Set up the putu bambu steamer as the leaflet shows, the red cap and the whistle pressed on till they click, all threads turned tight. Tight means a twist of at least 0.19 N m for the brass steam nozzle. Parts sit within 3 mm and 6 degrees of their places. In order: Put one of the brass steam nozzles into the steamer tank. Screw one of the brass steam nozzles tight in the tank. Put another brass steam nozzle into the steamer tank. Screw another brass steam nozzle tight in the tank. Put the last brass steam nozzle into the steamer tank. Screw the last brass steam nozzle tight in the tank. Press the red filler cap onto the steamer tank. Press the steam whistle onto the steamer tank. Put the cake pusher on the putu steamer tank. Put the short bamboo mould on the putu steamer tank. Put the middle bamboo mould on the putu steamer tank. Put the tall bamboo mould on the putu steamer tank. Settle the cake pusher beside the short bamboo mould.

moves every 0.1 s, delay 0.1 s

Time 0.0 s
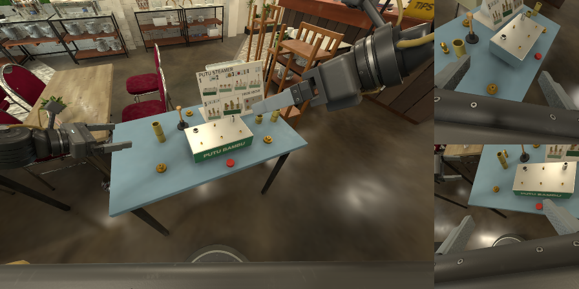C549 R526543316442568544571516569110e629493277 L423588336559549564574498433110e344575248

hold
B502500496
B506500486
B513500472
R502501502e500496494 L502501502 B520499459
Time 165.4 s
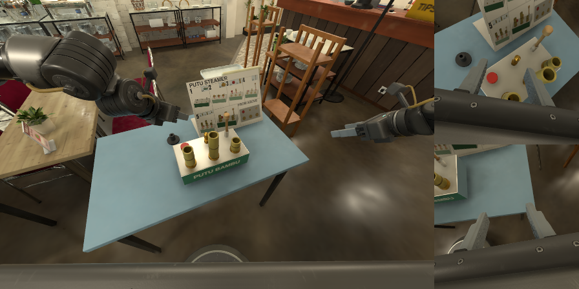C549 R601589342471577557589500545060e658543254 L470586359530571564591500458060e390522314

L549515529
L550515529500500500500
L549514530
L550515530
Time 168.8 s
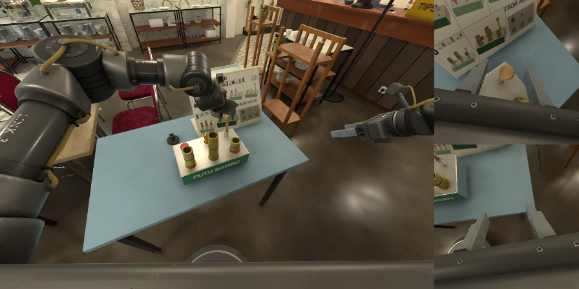C549 R601590342471576557589500545060e657543254 L508599382530572562590500457058e428533328

L455480475
L449482472
L448483471e450481483
L448485471
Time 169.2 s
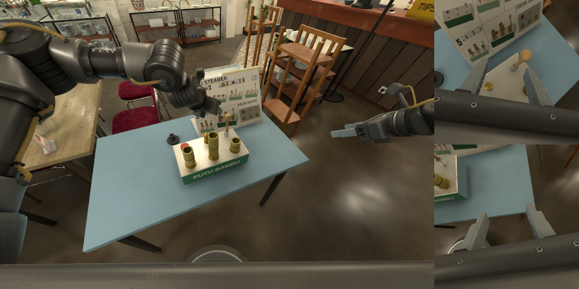C549 R601590342471577557589500545060e658543254 L487590370530572563590500457058e410526324

L448485471
L448485471
L452487473
L459489478
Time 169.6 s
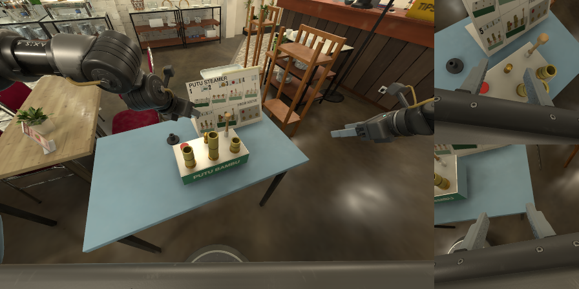C549 R601589342471576557589500545060e658543254 L470585360530572563590500457058e390522314

L473493485
L487496493
hold
hold
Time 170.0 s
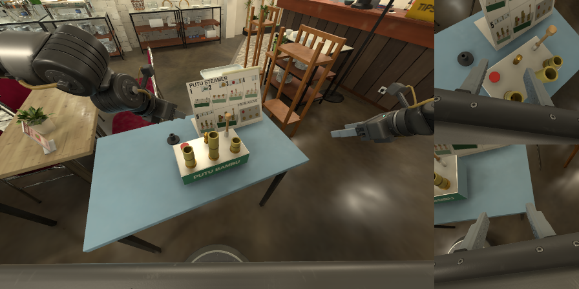C549 R601589342471577557589500545060e658543254 L463583357530572562590500457058e383521309

hold
hold
hold
hold
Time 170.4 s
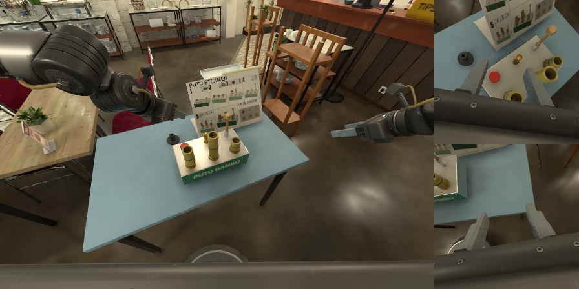C549 R601589342471577557589500545060e658543254 L463583357530572562590500457058e383521309

hold
hold
hold
hold
hold
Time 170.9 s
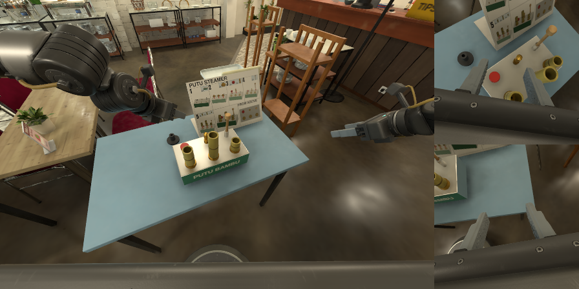C549 R601589342471577557589500545060e658543254 L463583357530572562590500457058e383521309

hold
hold
hold
hold
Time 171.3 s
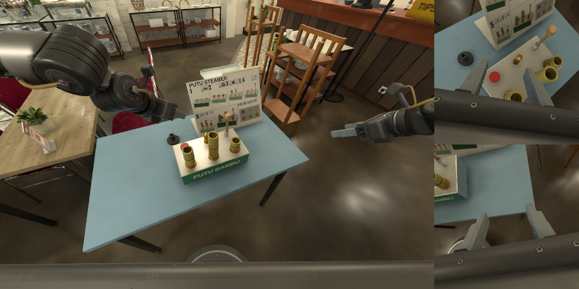C549 R601589342471577557589500545060e658543254 L463583357530572562590500457058e383521309

hold
hold
hold
hold
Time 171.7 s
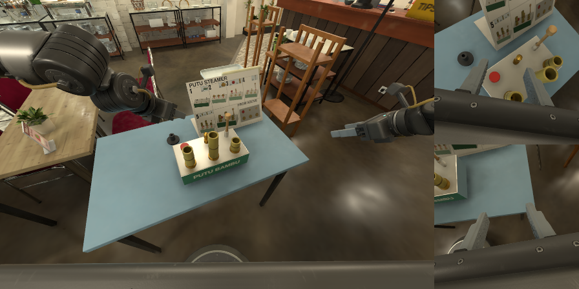C549 R601589342471577557589500545060e658543254 L463583357530572562590500457058e383521309

done
